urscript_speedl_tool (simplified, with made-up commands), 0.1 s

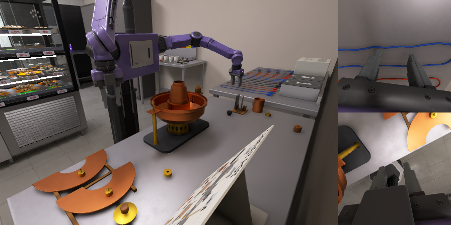R -214 229 594, 0 100 0, -88 0 -48, 36. L 520 371 1334, 15 98 9, -55 1 83, 52. Base. Camera 455, -1 41 91, 100 2 0

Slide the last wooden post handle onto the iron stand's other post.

right: speedl(in_tool([0.000, 0.000, 0.000, 0.00, 0.00, 0.00]), a=5)
right: rq_move(158)
left: speedl(in_tool([0.000, -0.008, -0.003, -0.02, -0.03, 0.01]), a=5)
left: rq_move(114)
set_base([0.141, -0.002, -0.40])
